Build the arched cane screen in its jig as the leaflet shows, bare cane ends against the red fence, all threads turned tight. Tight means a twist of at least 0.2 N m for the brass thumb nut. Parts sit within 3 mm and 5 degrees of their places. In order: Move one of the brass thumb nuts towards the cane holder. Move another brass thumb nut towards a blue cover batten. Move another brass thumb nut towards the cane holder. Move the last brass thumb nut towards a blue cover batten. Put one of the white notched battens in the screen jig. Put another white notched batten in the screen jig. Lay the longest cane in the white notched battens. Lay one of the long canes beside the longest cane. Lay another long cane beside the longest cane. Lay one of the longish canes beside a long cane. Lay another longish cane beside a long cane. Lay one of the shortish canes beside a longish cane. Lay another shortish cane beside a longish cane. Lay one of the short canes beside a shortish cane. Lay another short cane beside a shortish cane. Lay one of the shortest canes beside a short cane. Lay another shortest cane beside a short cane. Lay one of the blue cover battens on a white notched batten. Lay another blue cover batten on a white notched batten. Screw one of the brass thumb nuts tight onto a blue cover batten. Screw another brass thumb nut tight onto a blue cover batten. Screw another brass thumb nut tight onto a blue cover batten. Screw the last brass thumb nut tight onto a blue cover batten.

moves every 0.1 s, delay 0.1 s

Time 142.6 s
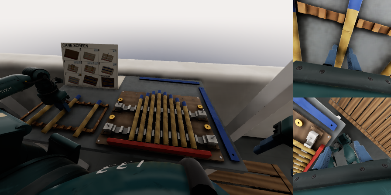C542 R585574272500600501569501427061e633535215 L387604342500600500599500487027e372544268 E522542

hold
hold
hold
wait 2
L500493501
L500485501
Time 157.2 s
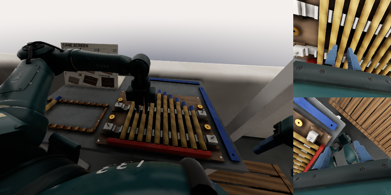C542 R585574272500600501569501427061e633535215 L488587326500600499599500488027e413530325 E522542

L432501508
L432501508
L432501508500499500500
L432501508
L432501508500500501500
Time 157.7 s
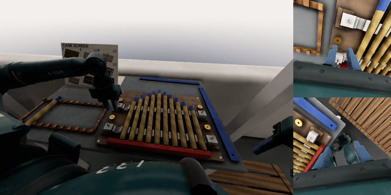C542 R585575272500600501569501427061e633535215 L453587330501600499599499489027e384537299 E522542

L432501509
L432501509e480514449
L432501509e485514456
L432501509
L431501508
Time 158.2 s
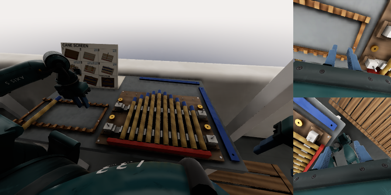C542 R585574272500600501569501427061e633534215 L417587334501600499599499488027e373543274 E522542

L432500508
L432500509501500500500e498506482
L431501509e499506488
L431501509
L433501508
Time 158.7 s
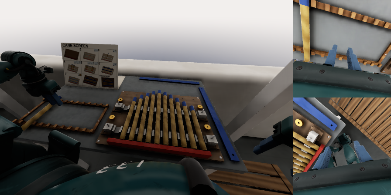C542 R585575272500600501569501427061e633535215 L382587339502600500599498488027e372545265 E522542

L439502508
L449504507e501499509
L465506505
L479507503
L491504502
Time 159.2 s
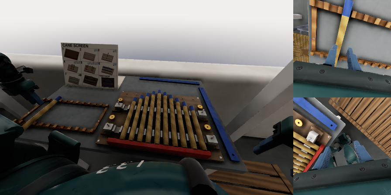C542 R585575272500600501569501427061e633535215 L359590341501600500599499488027e372544268 E522542

hold
hold
hold
L500505501
L500510501500500501500
L501517501
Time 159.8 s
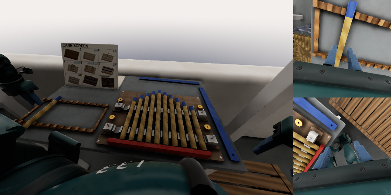C542 R585575272500600501569501427061e633535215 L358591342500600500599499488027e372544268 E522542

L501522501501501501500
L500523500
L500521500
L500516500
L500512501
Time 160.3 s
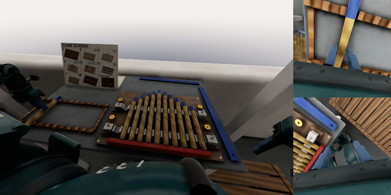C542 R585575272500600501569501427061e633535215 L358602342499600500599501487027e372544268 E522542

L500506500
L500502500
hold
L500500500500500500473
hold
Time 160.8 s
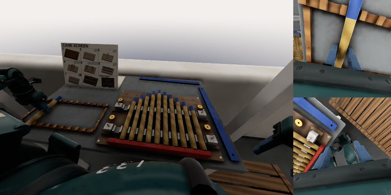C542 R585575272500600501569501427061e633535215 L358604342499600500599501487027e372544268 E522542

hold
hold
hold
hold
L500494500
L500486500e500503500
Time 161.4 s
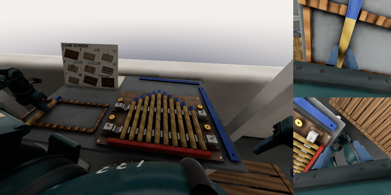C542 R585575272500600501569501427061e633535215 L358604342499600500599501487020e372544268 E522542

L501474500e500503500
L505464500
L521461498
L538466496
L552480495e500502498
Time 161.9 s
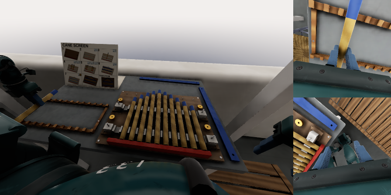C542 R585574272500600501569501427061e633534215 L364588341499600501599501487020e372544266 E522542

L560493494e500503499
L564500494e500500502
L565501493e501500507
L565500494
L564500494
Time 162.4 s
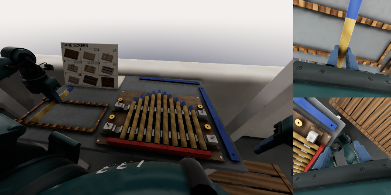C542 R585574272500600501569501427061e633534215 L396585338499600501599502487020e372544269 E522542

L564501494
L565501494
L565501493
L565501493
L565501493499500498500
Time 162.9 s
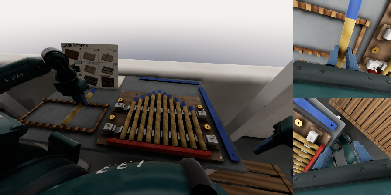C542 R585575272500600501569501427061e633535215 L429585335499600501599501487020e377539286 E522542

L564501494
L563502494e530488548
L562504494e534488548
L551510495e533490539
L539518496
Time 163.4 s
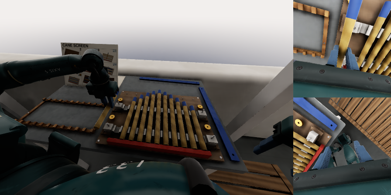C542 R585574272500600501569501427061e633535215 L462586332500600500599500487020e392534310 E522542

L522519498
L509515499
L502508500
L500503500
hold
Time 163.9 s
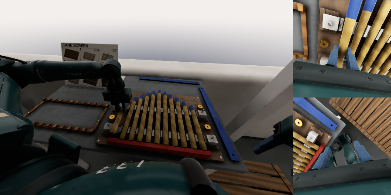C542 R585574272500600501569501427061e633534215 L470593331500600500599500487020e397534314 E522542

hold
L500505500
L499511500499500501500
L499514499
L500514499
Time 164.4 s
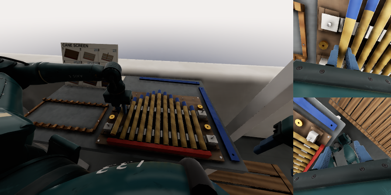C542 R585574272500600501569501427061e633534215 L470597331499600499599500487020e397536315 E522542

L500512499
L500508499
L500504497
L500501496
L499501496
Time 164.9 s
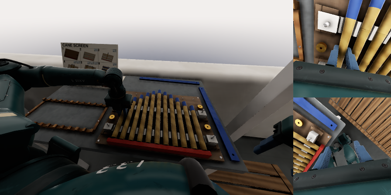C542 R585574272500600501569501427061e633534215 L470600330499600499599500487020e397537315 E522542

L499501498500500500510
L500500499500500500507
L500500499
hold
hold
hold
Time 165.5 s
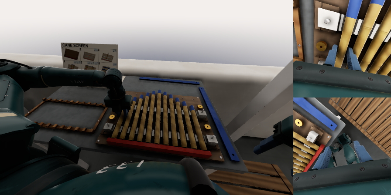C542 R585574272500600501569501427061e633534215 L470601329500600500599500487027e397537314 E522542

E492500
E468500
E436500
E411500
E404500
E421500
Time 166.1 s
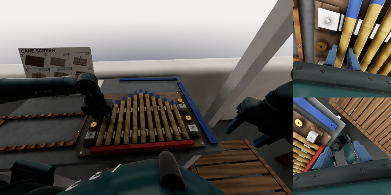C542 R568574296500600501588501452061e631534257 L441600315500600499598500519027e376537279 E504542

hold
hold
hold
hold
hold
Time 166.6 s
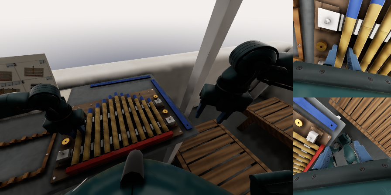C542 R556574307500600501595501467061e625534278 L428600304500600499594500535027e370537257 E494542

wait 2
R498501506500497500481 L500498500
R494502515500493500500 L500494500
R489505528500489500500 L500488500
R485506540500486500500 L500483500
R481508552500485500500 L500477500
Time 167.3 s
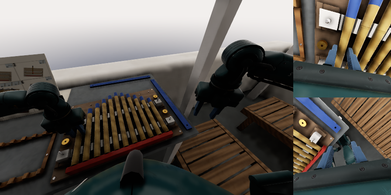C542 R553576315500600500598500479042e620535287 L428597304500600499594500535027e370536257 E494542

R477509560501485500500e469502537 L500472499
R476511564501484500500e464500537 L501469496
R476510565501484500500 L502468493
R476510564501485501500 L504470489
R476510563501485501500 L505473486
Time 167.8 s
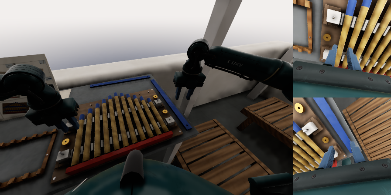C542 R541581346500600499600500507042e600537306 L428582302500600500594500535027e369531255 E494542

R478512557501484500500 L505480485
R482513548502485500500 L504487486500500500500
R488513532502488500500 L503492490
R494511517502491500500 L502495493
R498507507501495500500
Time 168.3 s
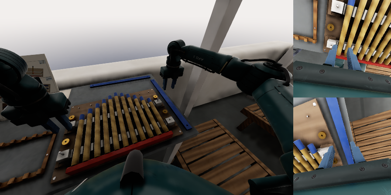C542 R532588370500600499595500532042e583539315 L431573295500600500594500535027e369530253 E494542

L501500499
hold
hold
R501506501
R501514501
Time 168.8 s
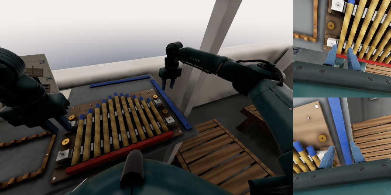C542 R532589371500600500594500534042e582539315 L431573295500600500594500535027e369530253 E494542

R501526501500500501500
R501532501501501501500
R501532501
R500527501
R500521501
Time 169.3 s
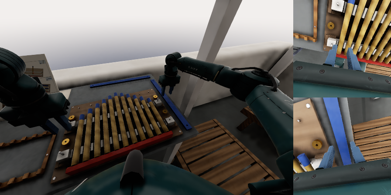C542 R532603371500600501594500533042e583546314 L431573295500600500594500535027e369530253 E494542

R500517501
R500509500
R500503500
hold
R500500500500500500460
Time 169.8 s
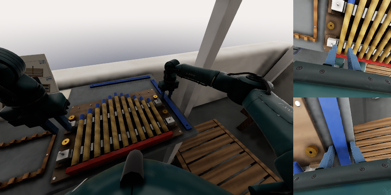C542 R532609371500600501594500534042e582548314 L431573295500600500594500535027e369530253 E494542

R500500500500500500460
R500500500500500500460
hold
hold
hold
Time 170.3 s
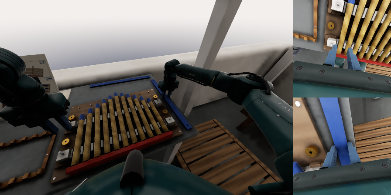C542 R532609371500600501594500534029e582548314 L431573295500600500594500535027e369530253 E494542

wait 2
R500493500
R500485500
R498470498
R496460495500499500500
R491457489500494500500
R487463482500489500500
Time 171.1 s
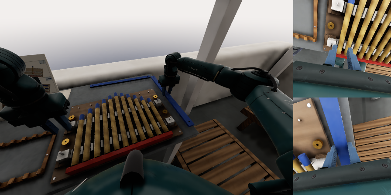C542 R531596370500600501594500535029e583541314 L431573295500600500594500535027e369530253 E494542

R484474478500481500500
R482484476500474500500
R479491473500470500500
R477496471500470500500e497495501
R476499469500470501500
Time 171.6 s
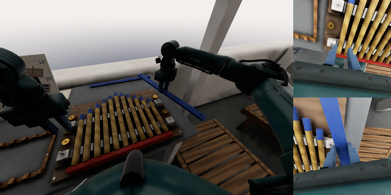C542 R521585358499600501571500570029e583538314 L431573295500600500594500535027e369530253 E494542

R475500467500470501500
R474500467500470500500
R474500467500470500500
R474500467500470500500
R475500467500470500500
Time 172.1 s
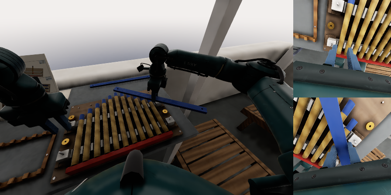C542 R508585341498600501523500597029e579537316 L431573295500600500594500535027e369529253 E494542

R475500468499470500500
R475500468499471501500
R474500467500474501500
R472500465500479500500
R469500461500488500500
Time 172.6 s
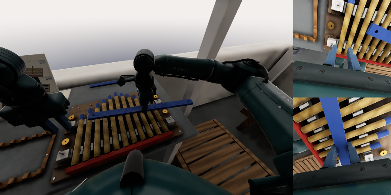C542 R494585323498600499472500596029e568538318 L431573295500600500594500535027e369529253 E494542

R468500459
R468500459
R472500464500500500500
R481504477
R491506489
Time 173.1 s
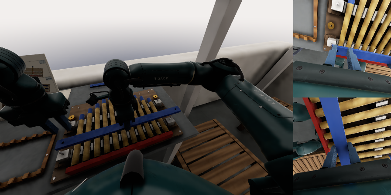C542 R478585303498600500465500594029e552537319 L431573295500600500594500535027e369529253 E494542

R497505497
hold
hold
hold
R500501499
R498502499
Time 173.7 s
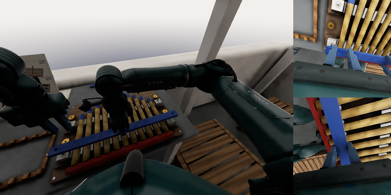C542 R476587302497600499465500594029e551538319 L431573295500600500594500535027e369529253 E494542

R497504499
R496504499
R498504499
R499503500
R500503501
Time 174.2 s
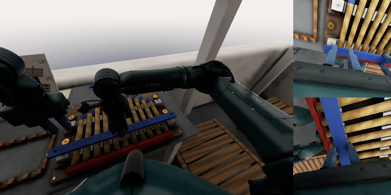C542 R475589301497600499465500594029e550539319 L431573295500600500594500535027e369529253 E494542

R499503502
R499504501
R500504500
R500503500
R500503501
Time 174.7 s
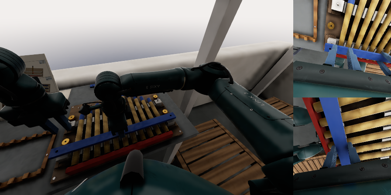C542 R475591301497600499465500594029e550540319 L431573295500600500594500535027e369529253 E494542

R499503502
R500503503
R500502501
R501502499
R501502498
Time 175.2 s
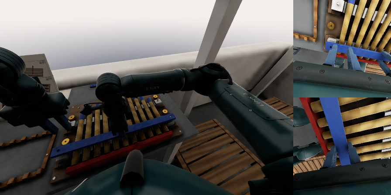C542 R475592302498600499466500594029e550541319 L431573295500600500594500535027e369529253 E494542

R501503498
R500503499
R499504500499500500500
R499504502
R498505502500500500500
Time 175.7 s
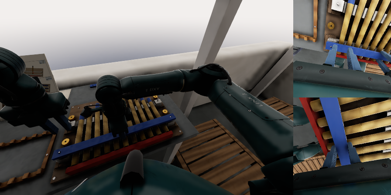C542 R475593302498600499465500594029e549541319 L431573295500600500594500535027e369529253 E494542

R499506501
R499506500501500499500
R500507499
R500508499
R500500500
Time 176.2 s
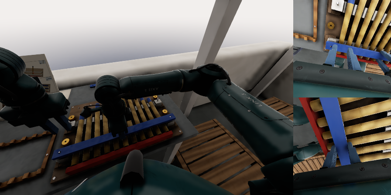C542 R475594302499600500465500594029e549542319 L431573295500600500594500535027e369530253 E494542

hold
hold
hold
hold
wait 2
R499501502
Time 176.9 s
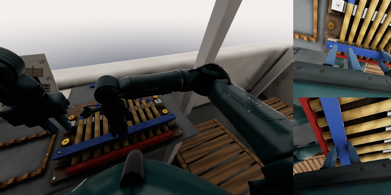C542 R475593302499600500465500594029e549541319 L431573295500600500594500535027e369529253 E494542

R499502503
R499502501
R500502500
R501502498
R501502498
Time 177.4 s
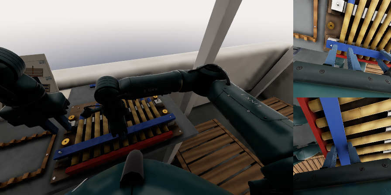C542 R475594302500600500466500594029e549541319 L431573295500600500594500535027e369529253 E494542

hold
R501501500
R501502502
R500502503
R499503503
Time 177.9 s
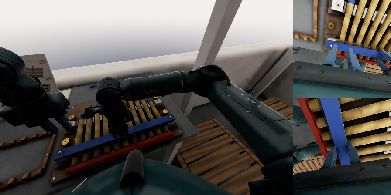C542 R475595302499600499466500594029e549542319 L431573295500600500594500535027e369529253 E494542

R498502502
R499501499
R500501498
R500502499
R501502501
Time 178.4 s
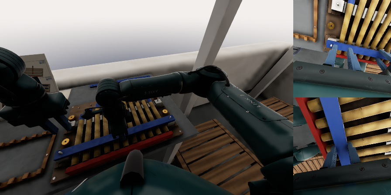C542 R474596302499600500465500594029e549543319 L431573295500600500594500535027e369529253 E494542

hold
hold
hold
R500500500500500500513
hold
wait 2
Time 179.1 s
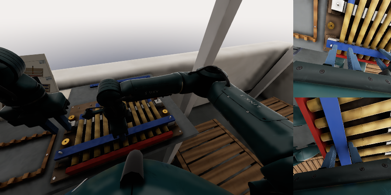C542 R474596302498600500466500594042e549543319 L431573295500600500594500535027e369529253 E494542

R500498500
R500495500
R500488500500500499500
R500478500
R500472500
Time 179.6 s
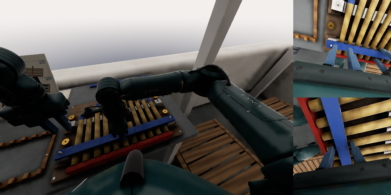C542 R475593302499600500466500594042e549540319 L431573295500600500594500535027e369529253 E494542

R500470500501500499500
R500473500
R500481500
R500490500
R500496500
